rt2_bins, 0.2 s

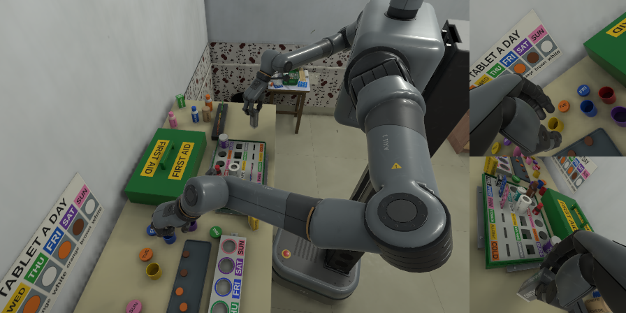R 437 -123 143, 0 0 -100, 45 89 -1, 20, tips 17 29 123, 25 65 124, 6 65 124, -14 43 56. L 440 500 194, 0 0 -100, -95 -30 0, 29, tips 17 -24 124, 26 -70 125, 6 -69 125, -13 -40 66. Base. Camera 147 749 833, 28 -63 -73, -92 -39 -2

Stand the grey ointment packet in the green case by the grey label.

0 132 144 128 128 129 100 243 128 128 128 128 128 128 128 128 128 128 128 128 128 128 128 128 128 128 178 128 128 128 128 128 128 128 128 128 128 128 128 128 128 128
